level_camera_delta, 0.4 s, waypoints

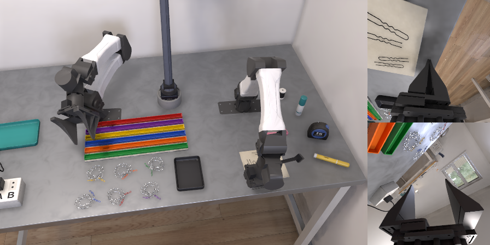R -339 932 713, 11 32 -94, 88 -48 -6, 75. L 288 1040 596, -5 100 -1, 21 0 -98, 1. Camera 1852, 0 76 64, 100 0 0

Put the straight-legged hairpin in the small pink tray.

L500498504503500500499
